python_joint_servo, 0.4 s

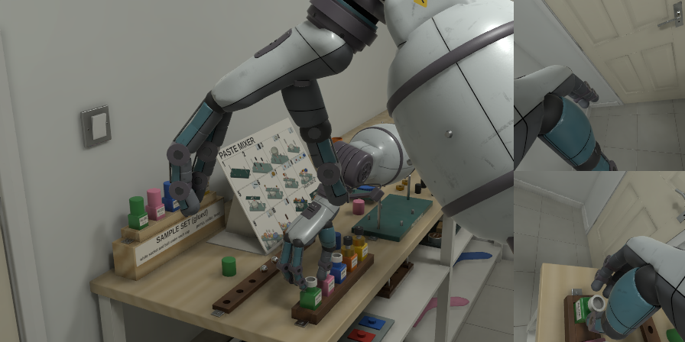R joints 83 68 -56 127 64 -65 26, 623 -233 93, -2 -1 -100, 86 51 -2, 34, tips 21 30 153, 34 84 154, 8 84 155. L joints 117 55 -35 99 70 -112 29, 699 398 518, 0 0 -100, -100 0 0, 119, tips 21 14 152, 30 -130 154, 6 -130 154. Torso joints 397. Base. Camera 681 991 733, 4 -95 -31, -100 -3 -3
right.servo_j([1.449, 1.190, -0.974, 2.221, 1.122, -1.127, 0.458])
right.gripper.move(0.034)
right.move_thumb(0.021, 0.030, 0.153)
right.move_index(0.034, 0.084, 0.154)
right.move_middle(0.008, 0.084, 0.155)
left.servo_j([2.037, 0.959, -0.610, 1.725, 1.221, -1.953, 0.510])
left.gripper.move(0.119)
left.move_thumb(0.021, 0.014, 0.152)
left.move_index(0.030, -0.130, 0.154)
left.move_middle(0.006, -0.130, 0.154)
torso.move(0.397)
base.move(0.000, 0.000, 0.000)

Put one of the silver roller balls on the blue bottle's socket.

right.servo_j([1.457, 1.270, -0.919, 2.219, 1.127, -1.155, 0.563])
right.gripper.move(0.031)
right.move_thumb(0.022, 0.032, 0.153)
right.move_index(0.034, 0.083, 0.154)
right.move_middle(0.009, 0.084, 0.155)
left.servo_j([2.038, 0.958, -0.611, 1.727, 1.221, -1.954, 0.512])
